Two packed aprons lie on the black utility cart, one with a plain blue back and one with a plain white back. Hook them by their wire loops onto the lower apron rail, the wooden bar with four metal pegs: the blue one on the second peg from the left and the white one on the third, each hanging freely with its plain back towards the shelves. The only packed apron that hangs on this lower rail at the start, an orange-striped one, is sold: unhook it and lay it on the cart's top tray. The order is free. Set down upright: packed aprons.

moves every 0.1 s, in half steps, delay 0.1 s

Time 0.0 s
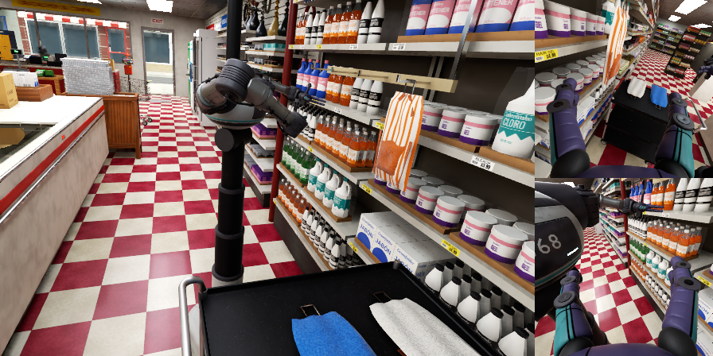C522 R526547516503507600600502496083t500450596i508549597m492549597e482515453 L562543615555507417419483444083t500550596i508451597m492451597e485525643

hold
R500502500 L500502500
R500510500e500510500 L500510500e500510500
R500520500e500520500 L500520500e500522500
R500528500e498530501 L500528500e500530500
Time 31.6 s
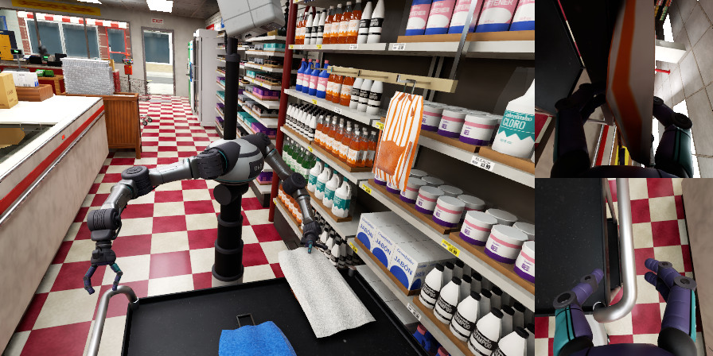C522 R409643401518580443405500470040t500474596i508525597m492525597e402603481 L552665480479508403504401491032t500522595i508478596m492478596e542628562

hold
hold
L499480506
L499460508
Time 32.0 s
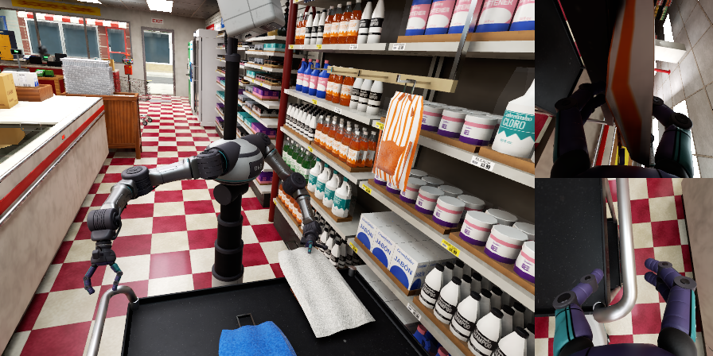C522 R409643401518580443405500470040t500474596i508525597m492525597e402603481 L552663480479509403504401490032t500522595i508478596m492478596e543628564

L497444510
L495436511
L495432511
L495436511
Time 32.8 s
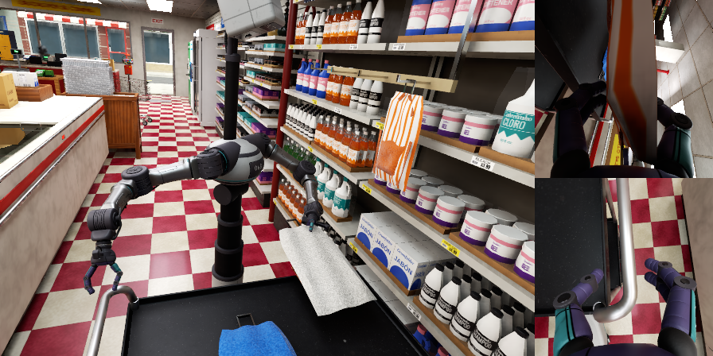C522 R410643401518580443405500470040t500474596i508525597m492525597e402603481 L551643483479509403504401489032t500522595i508478596m492478596e553618576

hold
hold
R500498500 L498496501
R500492500e500496500 L498490501494500499500e499494498
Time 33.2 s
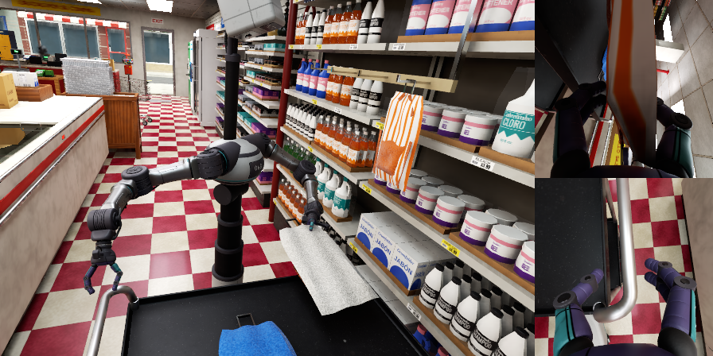C522 R410643401518580443405500470040t500474596i508525597m492525597e402603481 L551643483479509403504401490032t500522595i508478596m492478596e553618576

R500482500e500486500 L500482500e499484498
R498474501e500474500 L500472500e497476500
R498466501e500466500 L500464500e497470500
R498460501e500462500 L500458500e498464501
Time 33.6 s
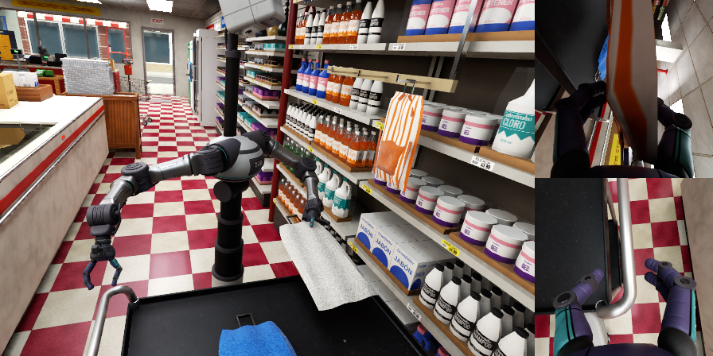C522 R409637401518580443405500470040t500474596i508525597m492525597e402598481 L551638483479508403504401491032t500522595i508478596m492478596e553612576

R501452502e498458501 L498452501e500460503
R501448502e498454501 L498446501e501456504
R498454501e500456500 L501452502e500458503
R498456501e500458500 L501454502e498460501
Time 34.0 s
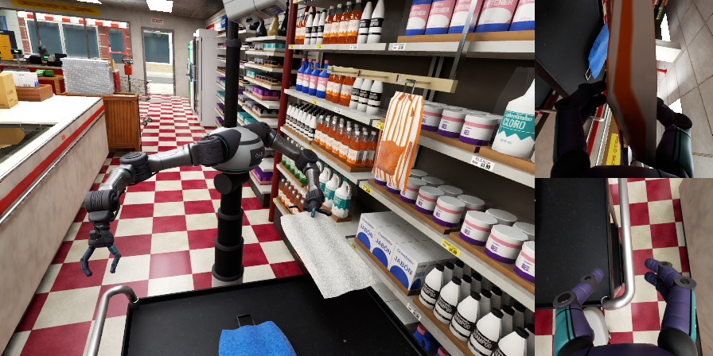C522 R409627401518580443405500470040t500474596i508525597m492525597e402589481 L551627483479508403504401491032t500522595i508478596m492479596e554602576

R500456500e500458500 L500456500e498462501
R500458500e500458500 L500456500e498462501
R500458500e500458500 L500456500e498462501
R500458500e500458500 L500458500e498462501
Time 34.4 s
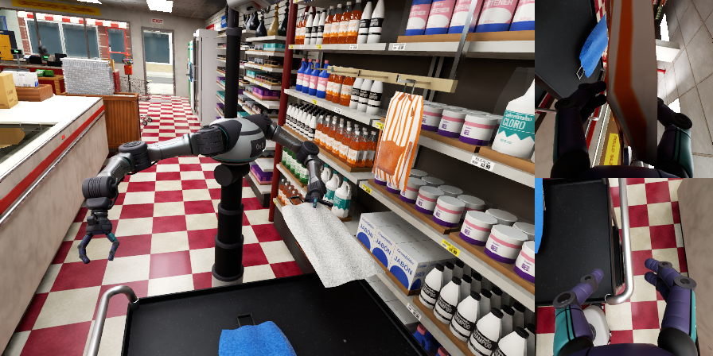C522 R410616401518580443405500470040t500474596i508525597m492525597e402579481 L551617483479508403504401491032t500522595i508478596m492479596e554593576

R500460500e500462500 L498460501e498464501
R498462501e500462500 L498460501e498464501
R498460501e500460500 L500456500e498464501
R500460500e500460500 L500458500e498464501
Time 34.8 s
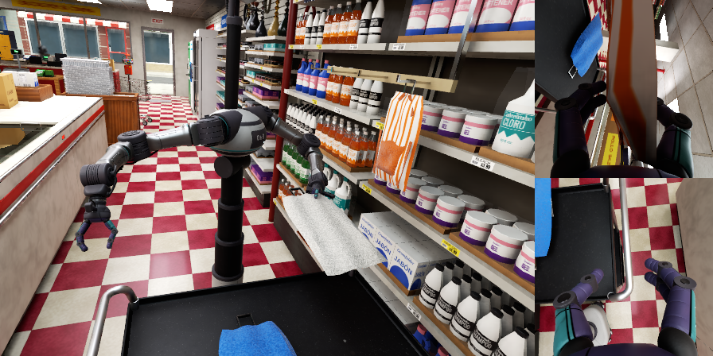C522 R409608401518580443405500470040t500474596i508525597m492525597e402571481 L551608483479508403504401491032t500522595i508478596m492479596e554584576

R500460500e500462500 L501460502e498464501
R500462500e500462500 L501460502e498464501
R500462503e500462500 L498460501e498466501
R500462503e500462500 L498462501e498466501
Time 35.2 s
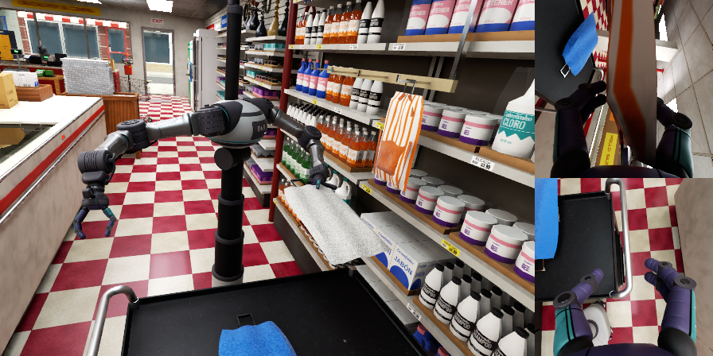C522 R410600401518580443405500470040t500474596i508525597m492525597e402562481 L551601483479508403504401491032t500522595i508478596m492479596e554576576

R498460501e500460500 L500458500e498464501
R500458500e500460500 L500456500e498462501
R500458500e500460500 L498456501e498462501
R500460500e500460500 L498458501e498464501
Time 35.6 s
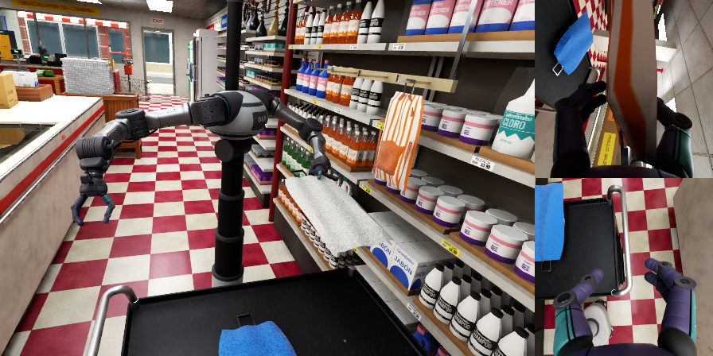C522 R410590401518580443405500470040t500474596i508525597m492525597e402553481 L551591483479508403504401491032t500522595i508478596m492479596e554567576

R500462500e500460500 L500460500e498466501
R498462501e500464500 L500462500e498468501
R498464501e500466500 L500464500e498468501
R500466500e500466500 L500464503e498468501
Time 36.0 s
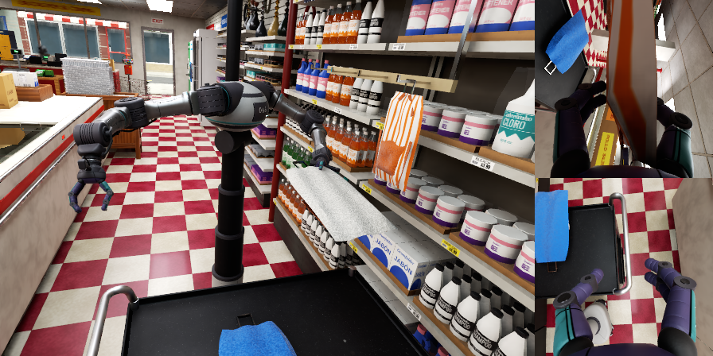C522 R409583401518580443405500470040t500474596i508525597m492525597e402545481 L551584483479508403504401491032t500522595i508478596m492479596e554559576

R501462502e500462500 L500460503e498466501
R501460502e500460500 L500460500e497464500
R498466501e500462500 L500464500e496466498
R498474501e502468499 L500472500e494472499
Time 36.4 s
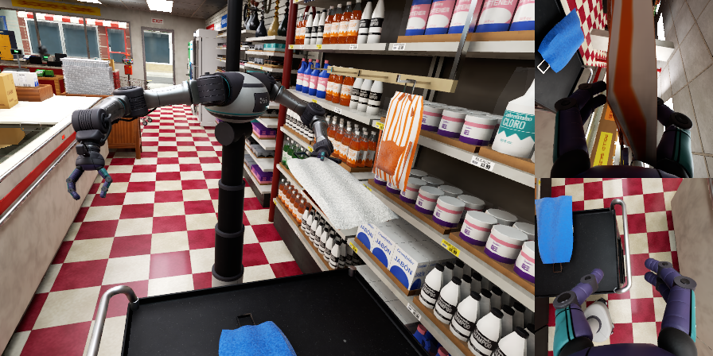C522 R410575401518580443405500470040t500474596i508525597m492525597e402537481 L551575483479508403504401491032t500522595i508478596m492479596e554551576

R500482500e500478500 L498480501e496482498
R500490500 Le497494500
hold
L500496500
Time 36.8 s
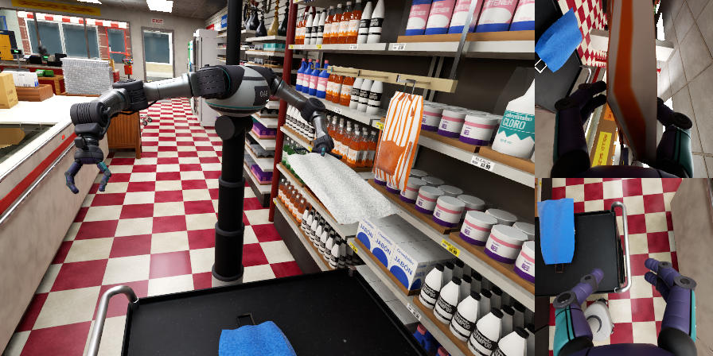C522 R410573401518580443405500470040t500474596i508525597m492525597e402534481 L551574483479508403504401491032t500522595i508478596m492479596e553548576

hold
hold
L507488517508496504500
L516480533520492507500
